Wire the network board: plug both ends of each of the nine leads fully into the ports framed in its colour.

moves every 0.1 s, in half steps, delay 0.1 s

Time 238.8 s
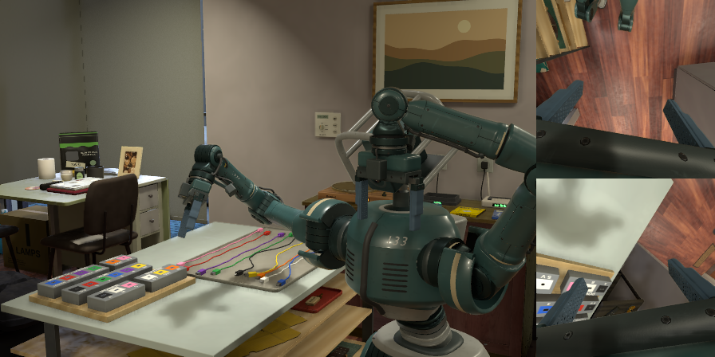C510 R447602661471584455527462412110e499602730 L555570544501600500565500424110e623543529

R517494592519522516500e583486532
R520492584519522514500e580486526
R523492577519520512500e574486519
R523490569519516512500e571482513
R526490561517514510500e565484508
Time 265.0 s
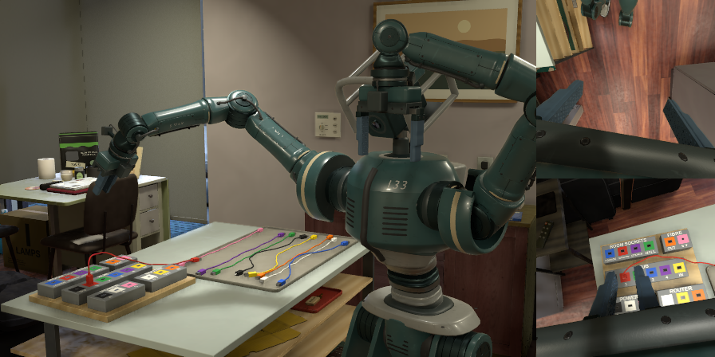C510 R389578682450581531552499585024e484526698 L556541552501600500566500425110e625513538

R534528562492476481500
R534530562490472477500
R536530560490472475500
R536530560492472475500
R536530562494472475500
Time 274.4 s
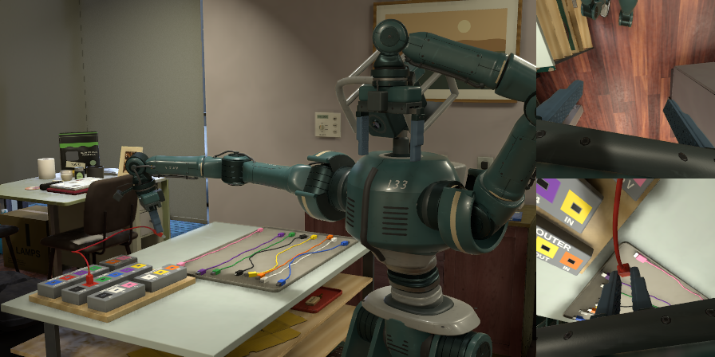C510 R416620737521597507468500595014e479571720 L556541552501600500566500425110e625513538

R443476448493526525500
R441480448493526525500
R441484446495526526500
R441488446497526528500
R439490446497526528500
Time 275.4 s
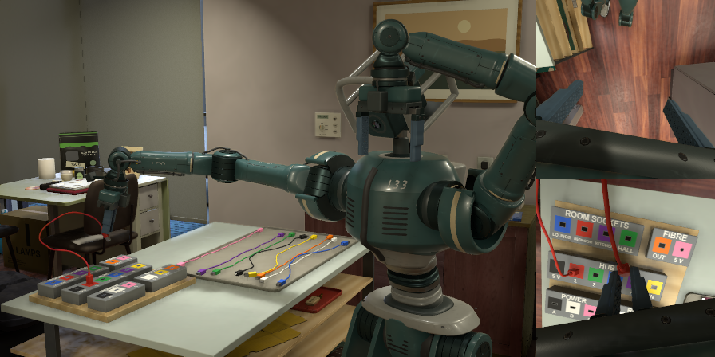C510 R383613708474596505517499598014e472567711 L556541552500600500566500425110e625513538

R436518452505526527500
R438526454507528527500
R442534458510528525500
R447544465512526525500
R455554471512524523500
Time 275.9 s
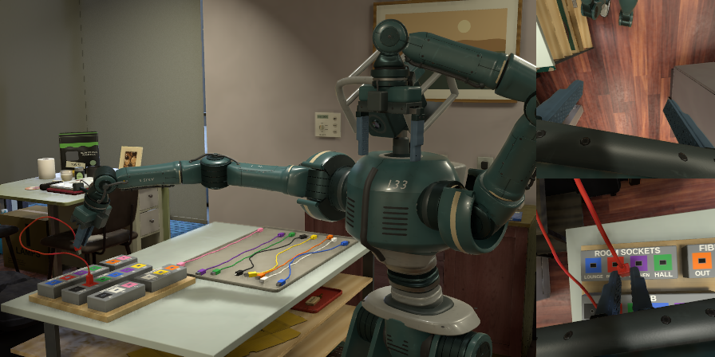C510 R366620696455587521542500591014e465569698 L556541552500600500566500425110e625513538

R469552485508520519500
R484542494507514513500
R494522501
R498506500
R500500500500500500500
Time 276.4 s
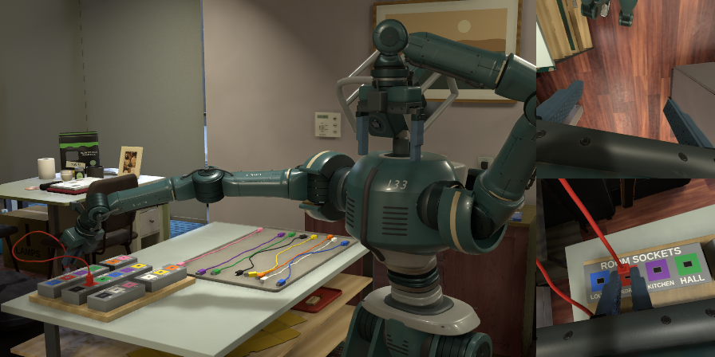C510 R360631693449579533554500584014e462576686 L556541552500600500566500425110e625513538

hold
hold
hold
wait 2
R502508500500502500500
R502518498
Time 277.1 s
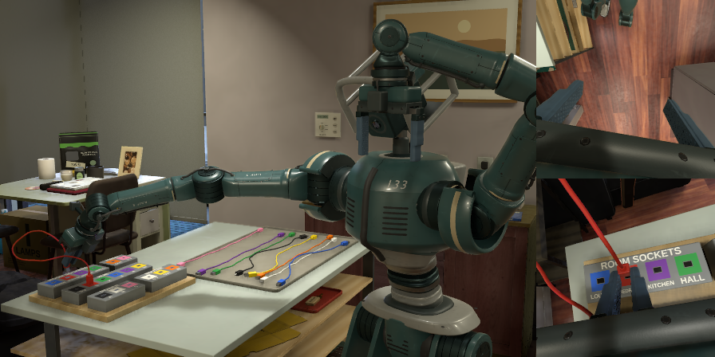C510 R360631693449579533554500584014e462576686 L556541552500600500566500425110e625513538

R500520498
R500516500
R500516498
R500518498
R500524500498500498500
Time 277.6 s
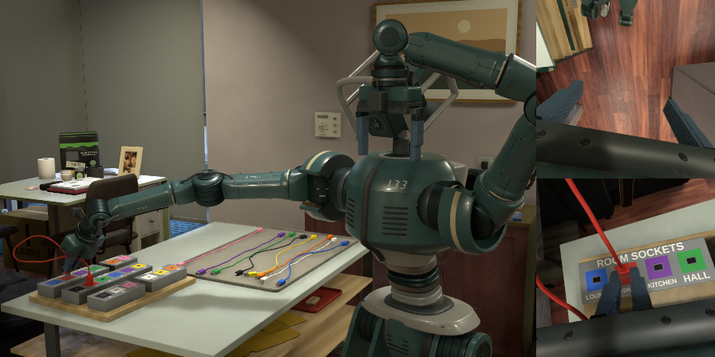C510 R360635693449579533554500584014e461578685 L556541552500600500566500425110e625513538

R500532500496500496500
R498536500497500494500
R500546500497500492500e499548430
R500548500e501540448
Re502522480
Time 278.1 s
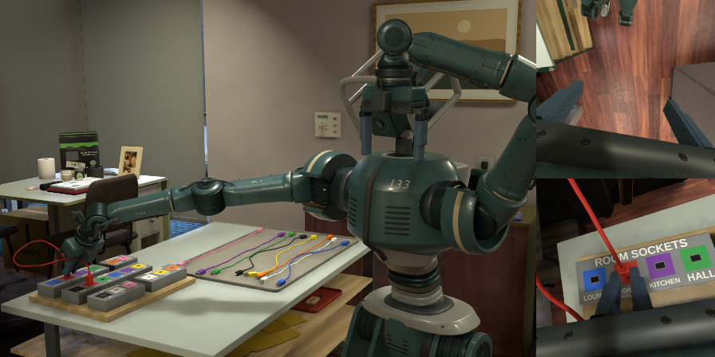C510 R360638693450580533555500583014e461584675 L558541551500600500566500425110e625513538

hold
hold
R502544500
R504548502e500508516
R504548502497498492500e502506518
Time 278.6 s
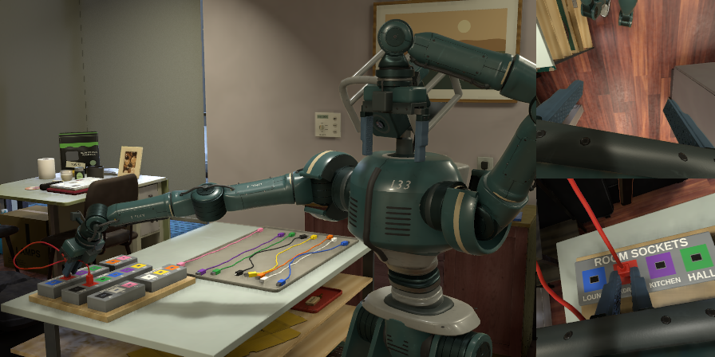C510 R360638693449579533555500583014e461586672 L558541551500600500566500425110e625513538

hold
hold
hold
R500528500499498494500
R500514500500498496500
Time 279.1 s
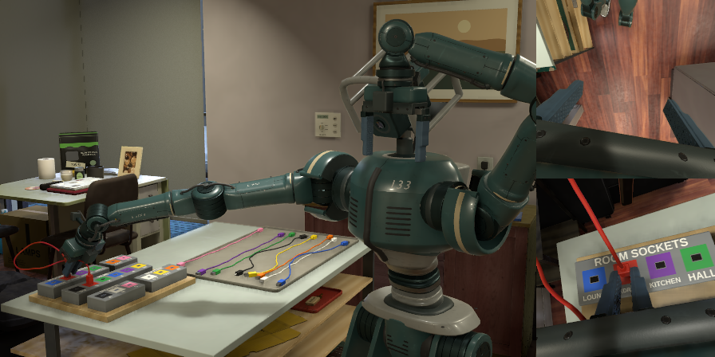C510 R360638693449579533555501583014e461585674 L558541551500600500566500425110e625513538

R502504500500498500500
R502498500
R500496500500500500500
hold
hold
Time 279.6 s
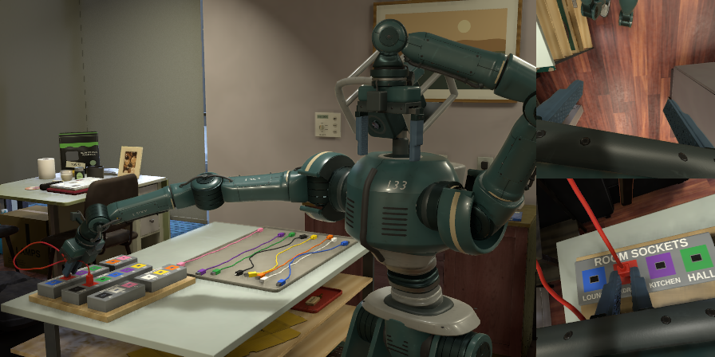C510 R360638693449579534555500584014e461580683 L556541552501600500566500425110e625513538

hold
R500496500500500500510
hold
R502500498
hold
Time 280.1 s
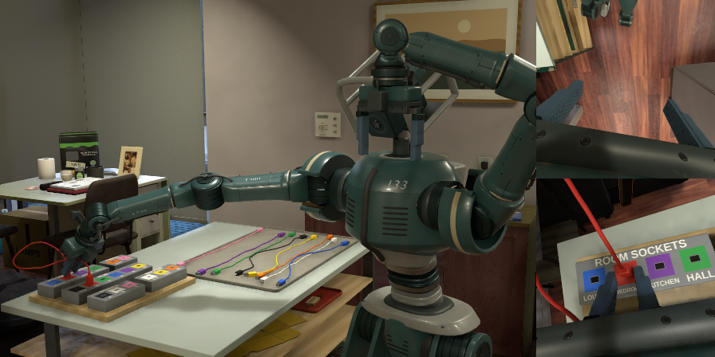C510 R360637693449579533555500584024e461580683 L556541552500600500566500425110e625513538

R504488500
R508462497500502498500
R518438498497510494500
R528424499489522487500
R540422506486528483500
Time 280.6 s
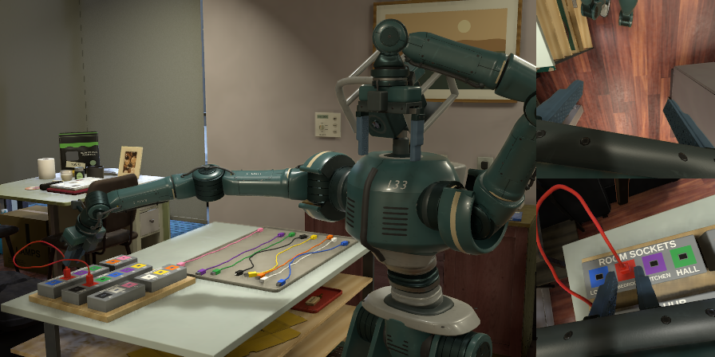C510 R363628692454582534559500581024e462575687 L556541552501600500566500425110e625513538

R547426511486530483500
R557432518484530482500e512456525
R564442522484530482500
R571452531483530484500
R575464535481530486500
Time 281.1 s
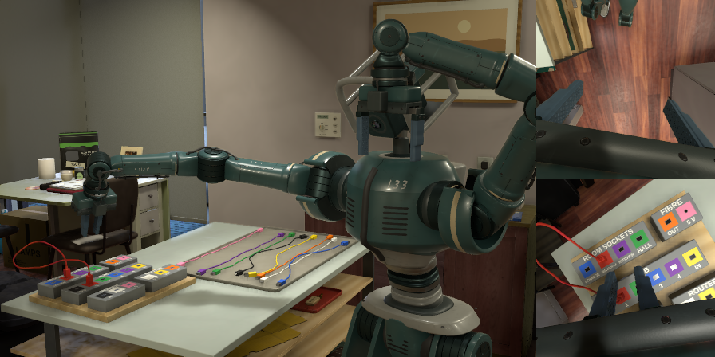C510 R378609696477592530579500561024e464563692 L556541552501600500566500425110e625513538

R579474540479532486500
R580482542479532488500
R580490544479530488500
R580498546479530490500
R580506546479530492500
